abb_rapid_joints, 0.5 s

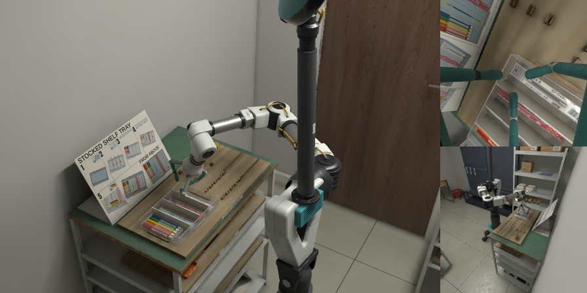R joints 95 35 -86 106 -113 84 66, 600 -41 61, 43 4 -90, -89 -10 -44, 41, tips 0 -26 168, 24 14 167, -23 13 167. Torso joints 283. Base. Camera -610 1147 1491, 52 -62 -59, -77 -64 0
MoveAbsJ [95.5,34.8,-85.5,106.0,-112.6,84.0,65.6], vmax, fine, tool0;
g_MoveTo 40.9;
Set_thumb [0.0,-26.3,167.6];
Set_index [23.7,13.6,167.4];
Set_middle [-23.4,13.5,167.3];
Set_torso [283.2];
Set_base [0.0,0.0,0.0];

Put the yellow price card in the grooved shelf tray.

MoveAbsJ [95.9,44.5,-84.4,96.4,-101.9,83.8,45.5], vmax, fine, tool0;
g_MoveTo 21.8;
Set_thumb [0.0,-18.0,167.4];
Set_index [15.8,9.3,167.3];
Set_middle [-15.6,9.2,167.2];
Set_base [0.0,-0.1,0.0];
